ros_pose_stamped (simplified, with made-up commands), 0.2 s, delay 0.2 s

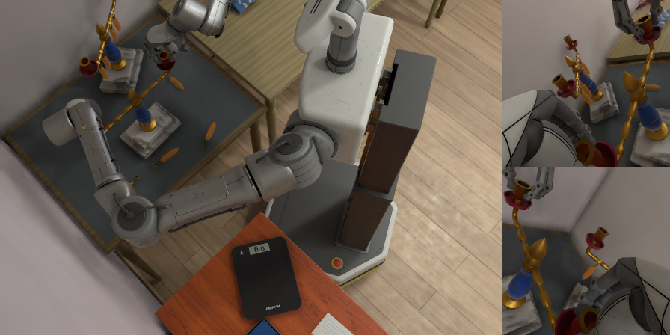R 604 -86 293, 0 0 -100, 98 21 0, 22, tips 16 32 134, 26 69 135, 7 73 135, -11 65 132. L 727 188 294, 0 -1 -100, -45 89 -1, 23, tips 16 -33 134, 24 -71 136, 6 -73 135, -11 -67 131. Base. Camera -29 705 1702, 17 -34 -92, -95 -31 -7
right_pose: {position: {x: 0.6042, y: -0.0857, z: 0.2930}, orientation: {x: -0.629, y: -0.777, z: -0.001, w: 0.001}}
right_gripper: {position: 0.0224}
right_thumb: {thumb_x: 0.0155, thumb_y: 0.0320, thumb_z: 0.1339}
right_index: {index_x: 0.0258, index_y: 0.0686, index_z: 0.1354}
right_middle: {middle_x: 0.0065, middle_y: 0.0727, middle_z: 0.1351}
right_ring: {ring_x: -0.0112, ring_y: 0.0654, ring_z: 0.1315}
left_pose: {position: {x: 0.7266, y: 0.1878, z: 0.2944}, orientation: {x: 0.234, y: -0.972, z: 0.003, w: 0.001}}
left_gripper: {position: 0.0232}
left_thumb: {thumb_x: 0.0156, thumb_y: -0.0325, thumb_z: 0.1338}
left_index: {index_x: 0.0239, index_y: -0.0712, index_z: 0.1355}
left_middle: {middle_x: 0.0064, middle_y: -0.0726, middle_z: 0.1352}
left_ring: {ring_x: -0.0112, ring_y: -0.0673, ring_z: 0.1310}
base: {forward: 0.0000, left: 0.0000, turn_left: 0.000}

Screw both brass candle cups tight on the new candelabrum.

right_pose: {position: {x: 0.6054, y: -0.0879, z: 0.2927}, orientation: {x: -0.633, y: -0.774, z: -0.001, w: 0.000}}
right_gripper: {position: 0.0260}
right_thumb: {thumb_x: 0.0151, thumb_y: 0.0304, thumb_z: 0.1342}
right_index: {index_x: 0.0247, index_y: 0.0708, index_z: 0.1357}
right_middle: {middle_x: 0.0064, middle_y: 0.0754, middle_z: 0.1350}
right_ring: {ring_x: -0.0112, ring_y: 0.0676, ring_z: 0.1315}
left_pose: {position: {x: 0.7273, y: 0.1875, z: 0.2946}, orientation: {x: 0.231, y: -0.973, z: 0.002, w: 0.001}}
left_gripper: {position: 0.0268}
left_thumb: {thumb_x: 0.0152, thumb_y: -0.0309, thumb_z: 0.1341}
left_index: {index_x: 0.0240, index_y: -0.0731, index_z: 0.1358}
left_middle: {middle_x: 0.0064, middle_y: -0.0756, middle_z: 0.1353}
left_ring: {ring_x: -0.0112, ring_y: -0.0695, ring_z: 0.1310}
